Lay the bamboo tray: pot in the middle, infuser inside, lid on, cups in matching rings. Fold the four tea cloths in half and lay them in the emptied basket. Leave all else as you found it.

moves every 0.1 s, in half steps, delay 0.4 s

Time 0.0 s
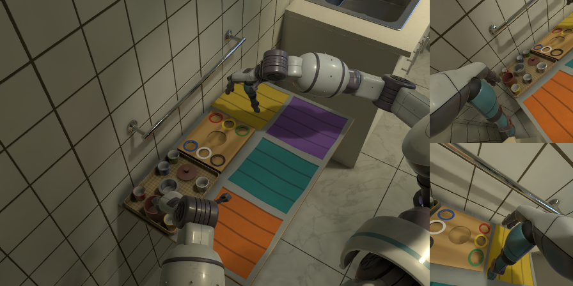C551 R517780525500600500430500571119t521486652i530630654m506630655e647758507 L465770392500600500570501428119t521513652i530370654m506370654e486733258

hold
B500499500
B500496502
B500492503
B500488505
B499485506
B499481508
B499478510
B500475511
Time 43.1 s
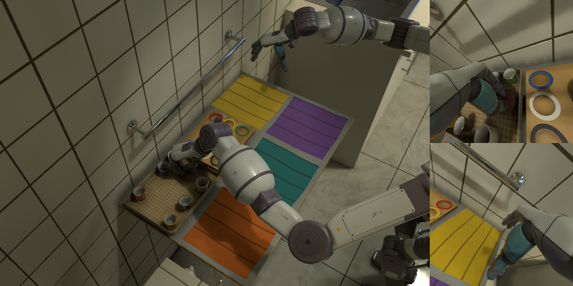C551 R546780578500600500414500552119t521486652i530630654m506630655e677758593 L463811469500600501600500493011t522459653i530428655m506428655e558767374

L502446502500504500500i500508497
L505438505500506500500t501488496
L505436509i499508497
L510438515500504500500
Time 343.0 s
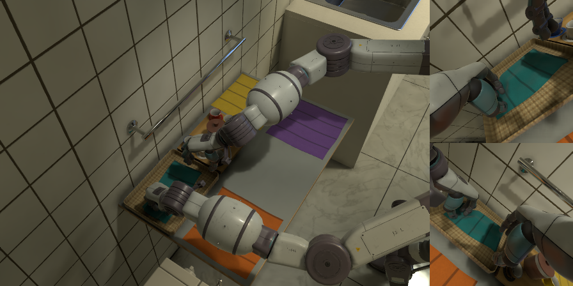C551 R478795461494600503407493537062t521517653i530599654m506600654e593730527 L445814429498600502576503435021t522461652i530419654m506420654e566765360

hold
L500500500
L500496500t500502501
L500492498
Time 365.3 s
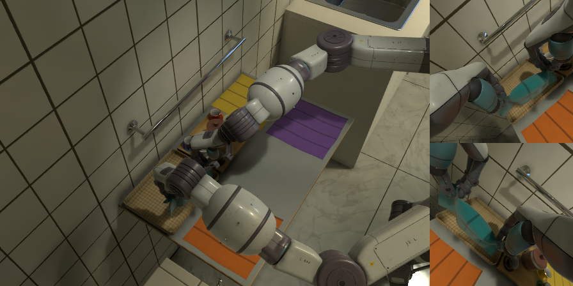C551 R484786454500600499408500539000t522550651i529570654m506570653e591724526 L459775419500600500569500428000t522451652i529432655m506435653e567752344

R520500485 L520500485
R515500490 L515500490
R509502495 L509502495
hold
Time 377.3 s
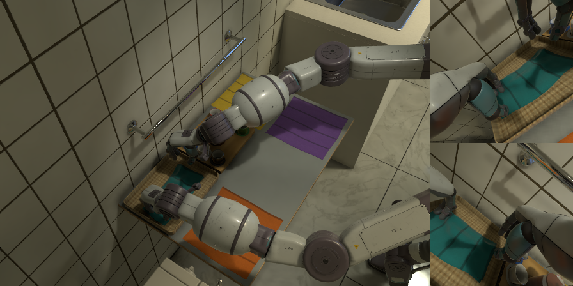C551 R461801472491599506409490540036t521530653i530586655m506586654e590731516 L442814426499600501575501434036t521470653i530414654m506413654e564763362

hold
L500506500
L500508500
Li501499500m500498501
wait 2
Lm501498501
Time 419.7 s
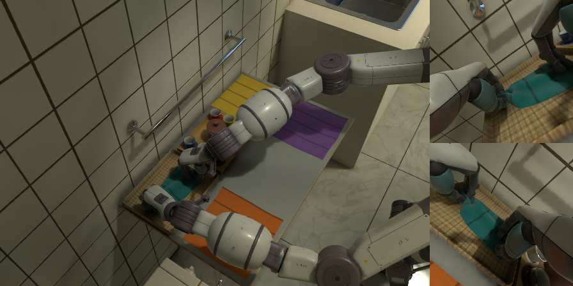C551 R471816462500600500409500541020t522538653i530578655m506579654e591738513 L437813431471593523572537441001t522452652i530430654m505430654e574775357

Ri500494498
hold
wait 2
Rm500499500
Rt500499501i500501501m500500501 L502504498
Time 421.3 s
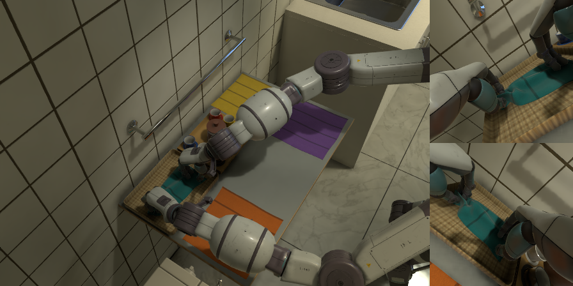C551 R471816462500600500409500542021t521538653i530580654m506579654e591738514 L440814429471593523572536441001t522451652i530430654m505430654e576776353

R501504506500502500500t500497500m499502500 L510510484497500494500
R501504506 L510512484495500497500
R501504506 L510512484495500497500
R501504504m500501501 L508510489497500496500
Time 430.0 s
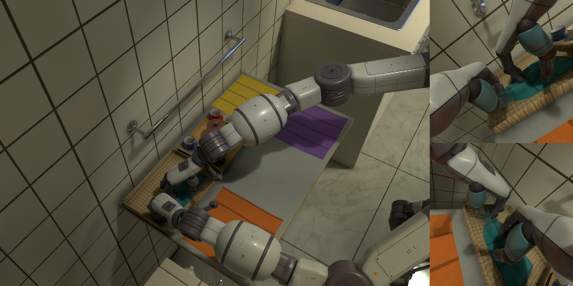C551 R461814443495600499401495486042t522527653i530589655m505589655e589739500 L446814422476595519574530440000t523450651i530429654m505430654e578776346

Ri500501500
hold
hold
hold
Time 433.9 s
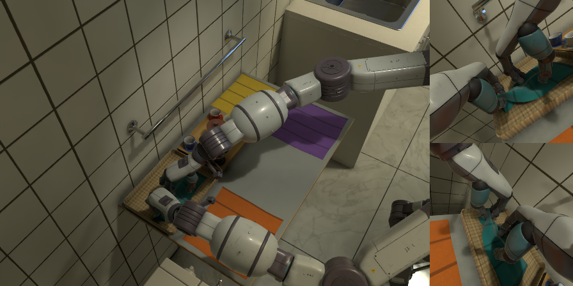C551 R460809443493600499401493489035t522531653i530585654m505587654e589736503 L445808423479596518572528436001t523451651i530429654m505430654e576772347

R497516496 L500496500500502500500
R499512496500500502500
R500508498 L500498498500502500500
R500506500
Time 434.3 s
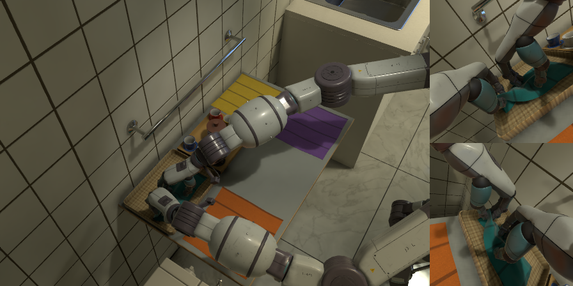C551 R458812441491600499401491492035t522531653i530586654m506586655e589737498 L445807423480596519570528434001t523451652i530429654m505430654e575772348

R500504500500502500500 L500500500
hold
hold
R500500500500500498500
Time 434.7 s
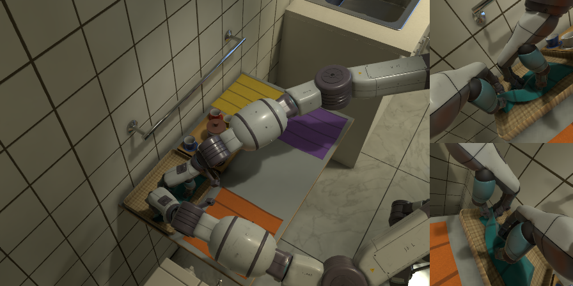C551 R457814441490599499401490492035t521530653i530586654m506586654e589739496 L445807423480596519569528433001t523451652i530429654m505430654e575771348

Rt500501500i500499500m500498500
R498500500500500498500t500502500m500499500
Rt500505499i500497499m500498499
Rt501509498i500494499m500498499
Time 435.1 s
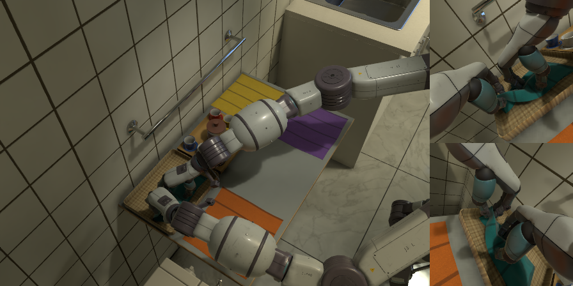C551 R457814441490599499401490493035t521530653i530586654m506586654e589739496 L445807423480596519569528433001t523451652i530429654m505430654e575771348

Rm500498499
hold
R500502498t500503500i500498500m500498500
hold
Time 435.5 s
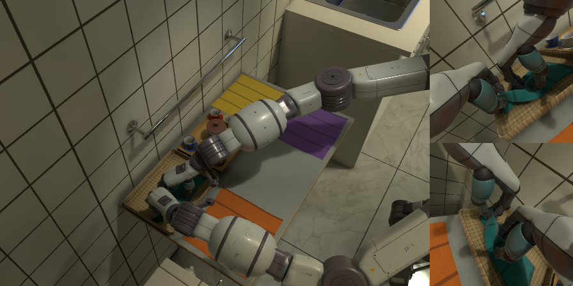C551 R457814441491600499401491493030t522533652i530584654m506584654e589739494 L445807423480596519569528433001t523451652i530429654m505430654e575771348

Ri500498500m500498500
Rt500502500i500498500m500498500
Rt500503500i500498500m500498500
Ri500498500m500498500
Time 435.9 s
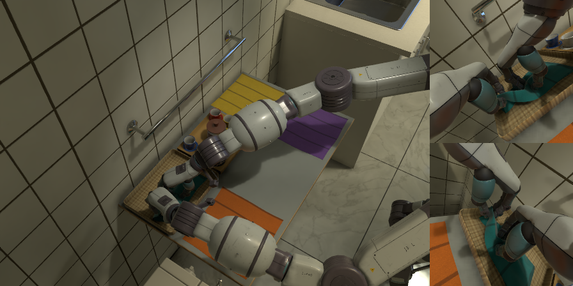C551 R457814441491600499401491493020t523540651i530579654m506582653e589739494 L445807423480596519569528433001t523451652i530429654m505430654e575771348

Rt500503500i500497500m500498500
Rm500497500
R498502500t500502499i500497499
Rt499503499m500497500
Ri500498500
Ri500499500
Rt500501500
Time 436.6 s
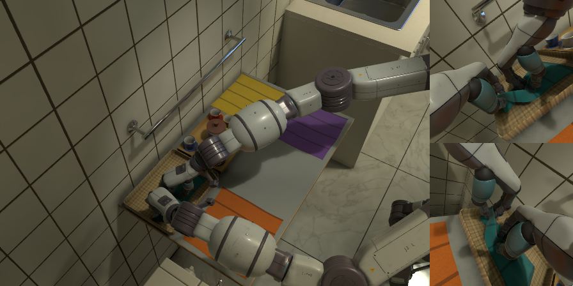C551 R457814441491600499401491493012t523544651i530575654m506578653e589739494 L445807423480596519569528433001t523451652i530429654m505430654e575771348

Ri500498500m500499500
Rt500501500
Rm500499500
Rt500502500m500499500
Rt500503500i500498499m500498500
hold
Rt500503500i500497500m500498500
Ri500497500m500498500
hold
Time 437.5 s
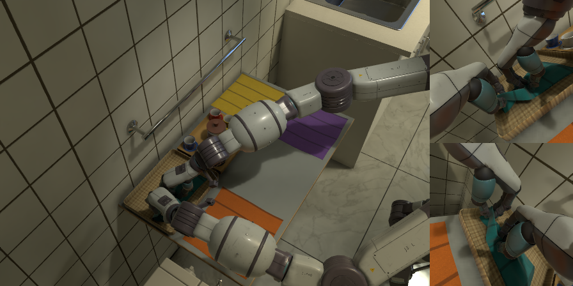C551 R457815441491600499401491493004t522548651i530572653m506574653e589739493 L445807423480596519569528433001t523451652i530429654m505430654e575771348

Rt500503499i500496499m500498500
Rt500504499m500498500
R500496500
R500492502i500496499m500498499
R500488502t500504499
R500486502m500498499
R500482500
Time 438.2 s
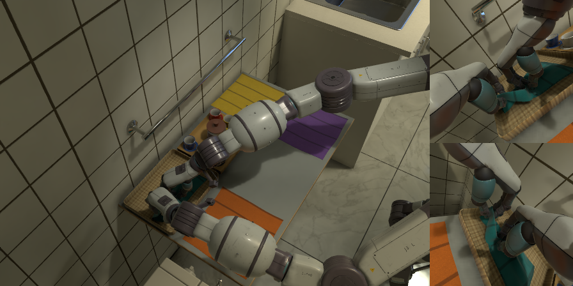C551 R457815441491600499401491493000t522550651i530570654m506571654e589739493 L445807423480596519569528433001t523451652i530429654m505430654e575771348

R498482502t500504499
R498482502
R498484502i500496499
R500488502
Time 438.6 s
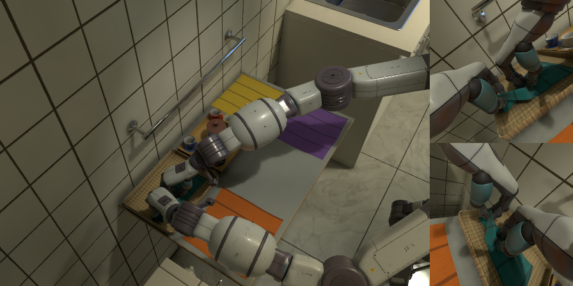C551 R457812441491600499401491493000t522550651i530569654m506570653e589738495 L445807423480596519569528433001t523451652i530429654m505430654e575771348

R500492502t500505499
R500494500i499495498m500498500
R500496500
hold
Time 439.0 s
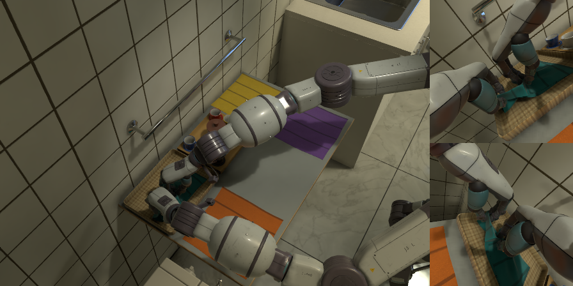C551 R457809441491600499401491493000t522550651i530569654m506569653e588736496 L445807423480596519569528433001t523451652i530429654m505430654e575771348

Rt500505498i500494498
hold
hold
hold
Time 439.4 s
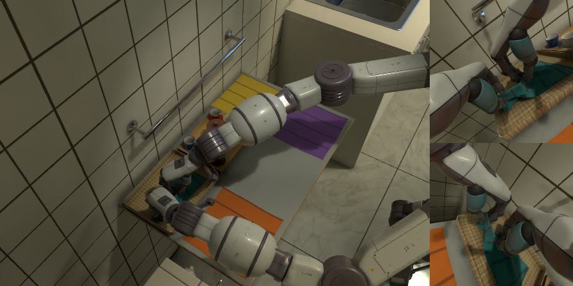C551 R457807441491600499401491493000t522551652i530569654m506569653e588735497 L445807423480596519569528433001t523451652i530429654m505430654e575771348

L498504500
R500504498 L494506501502498502500
R498506498 L490510503505496503500
R498508498 L490516503505496505500
R498508500502498500500 L490518503505496505500
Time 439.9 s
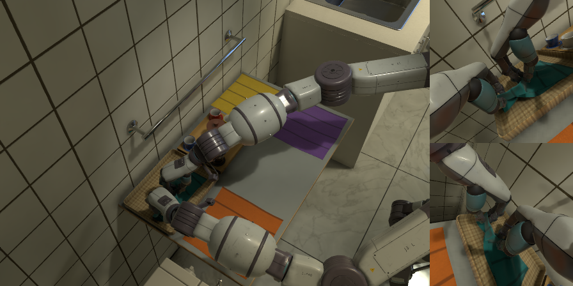C551 R457807442491600499401491493000t522551652i530569654m506568653e588735497 L445807423480596519569528433001t523451652i530429654m505430654e575771348

R500510500 L493518505505496505500
R500508498 L497516505505496505500
R500506498 L498514502
L498508500
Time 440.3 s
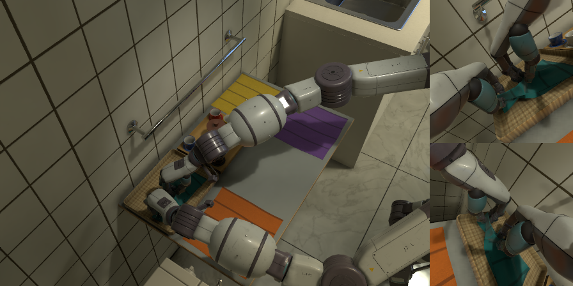C551 R456809441491600499401491493000t522551652i530569654m506568653e588735496 L443809423477595521570531436001t523451652i530429654m505430654e575773349

R500502500 L498504500500498502500
L498504500
hold
hold
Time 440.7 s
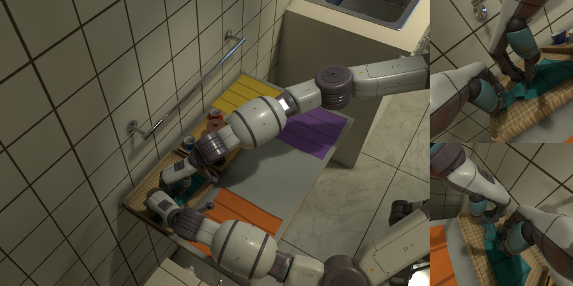C551 R456810441491600500401491492000t522551652i530569654m506568653e588736494 L442812424474594523570535438001t523451652i530429654m505430654e577776350

hold
L500504500
L498506500
L498508500
L498508500
L496506503t499498499i500504499m500501499
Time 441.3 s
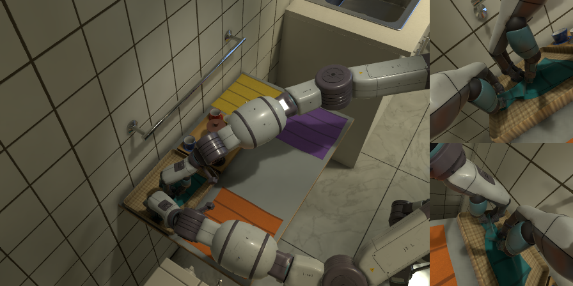C551 R456810441491600500401491492000t522551652i530569654m506568653e588736494 L442813424473593523571536439001t523451651i530429654m505430654e577776350

L495502505t499503501i499500500m500498500
L493502505t499509502i500495501m500494501
L495500505t499507502i500497501m500496501
L495500505t499511501i500493500m500494500
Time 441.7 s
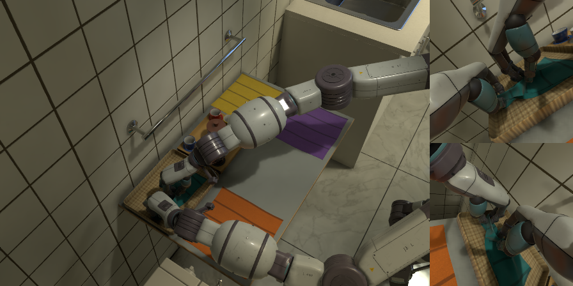C551 R456810441491600500401491492000t522551652i530570654m506568653e588736494 L442813425473593523571536439001t523451651i530429654m505430654e577776350

L495502505t499508501i500499500m500499500
L497502505t499511501i500496500m500496500
L497504505t499509501i500499500m500499500
L497504505t499512501i500495500m500495500
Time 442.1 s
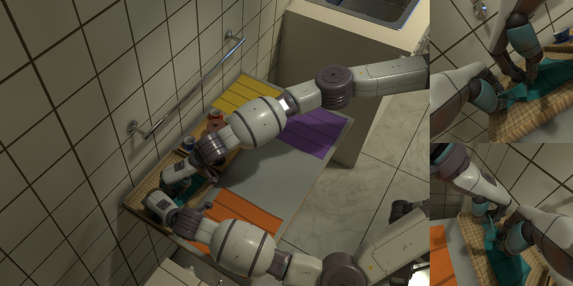C551 R456810441491600500401491492000t522551652i530569654m506568653e588736494 L440813425473593523571536439008t522455652i530426655m505426655e576776352

L496504503t499510501i500498500m500498500
L496504503t499512501i500496500m500496500
L496504503i500498500
L496504503t499513501i500495500m500495500
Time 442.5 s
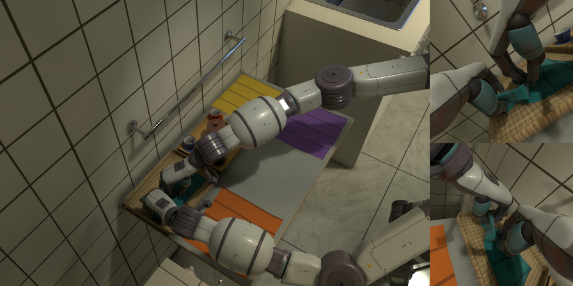C551 R456810441491600500401491492000t522551652i530569654m506568653e588736494 L439812426473593523571536439018t522461653i530422655m505422655e575775353

L496504503t500515501i500493500m500493500
Lt500515501
hold
Lt500511500
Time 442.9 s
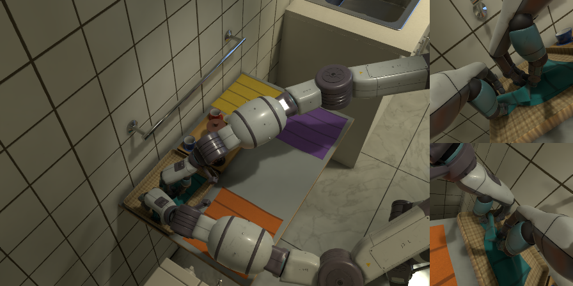C551 R456810441491600500401491492000t522551652i530569654m506568653e588736494 L439812427473593523571536439028t521467653i530419655m505418655e575775354

L500510500t500509500
hold
Lt500507501
Lt500506502
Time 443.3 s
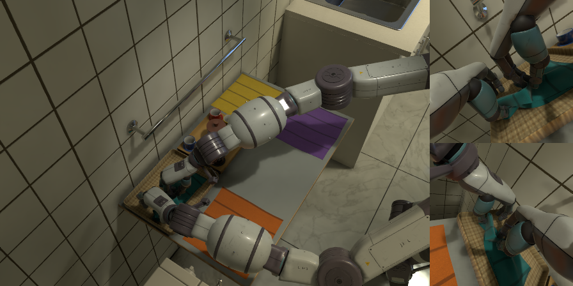C551 R456810441491600500401491492000t522551652i530569654m506568653e588736494 L438811427473593523571536439042t521474653i530412655m505412655e574775355

Li500498500m501498500
Lt501506501
L498514500
hold
hold
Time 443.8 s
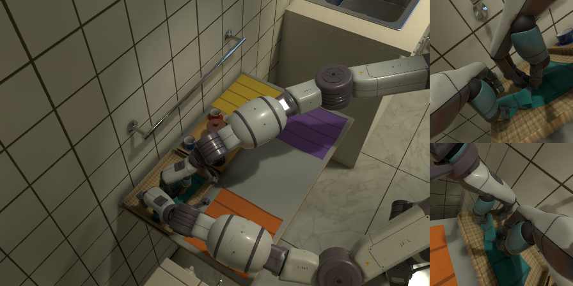C551 R456810441491600500401491492000t522551652i530569654m506568653e588736494 L438811427473594523571535439044t521476653i530412655m505411655e574775355

Lt500505501
L498516502
hold
hold
L500516500t501504501
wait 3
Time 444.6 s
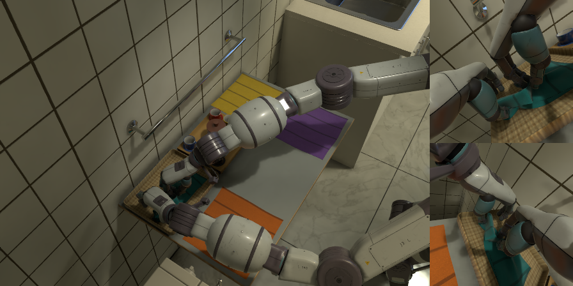C551 R457810441491600500401491492000t522551652i530569654m506568653e588736494 L438811427473594523571535439045t521475653i530410655m506410655e574774355

R498498500
R496494503500502500500
R497488505 Lt501504500
R499484506500502500500
R499482508498504500500
R498482510498504500500 L498514502
R498480510500504500500
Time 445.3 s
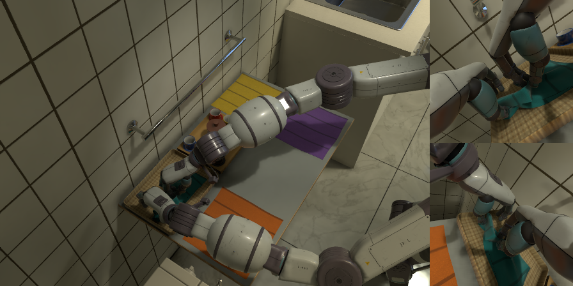C551 R456809441491600500401491493000t522551652i530569654m506568653e588736494 L438811427473594523571535439044t521475654i530410655m506410655e574774355

R497478509
R497480509500502502500
R496484513500504502500
R496484517500504500500
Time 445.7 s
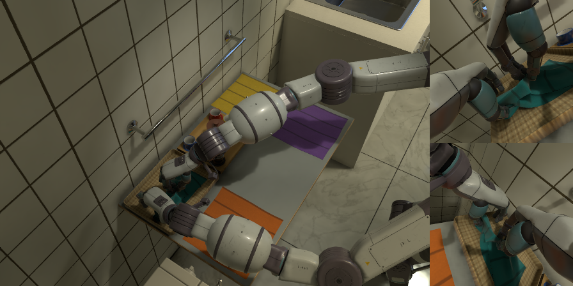C551 R457805443490600499401490495000t522551652i530569654m506568653e588734498 L438811427473594523571535439044t521474653i530410655m506410655e574774355

R498482514500504500500
R498484514500504500500 L498516500t500504501
R498486512500504500500
R496488513
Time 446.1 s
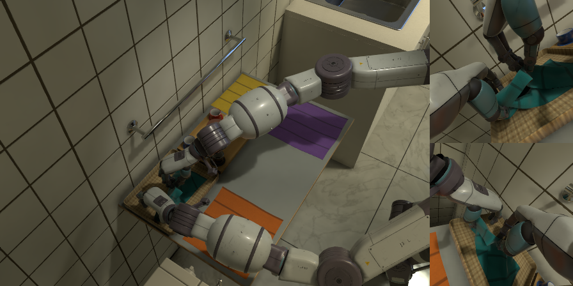C551 R456801445489599500401489497000t522551652i530569654m506568653e588731501 L438811427473594523571535439044t522474653i530410655m506410655e574774355

R496490511500502500500
R497494509 Lt498506501
R499496504 Lt497507501
hold
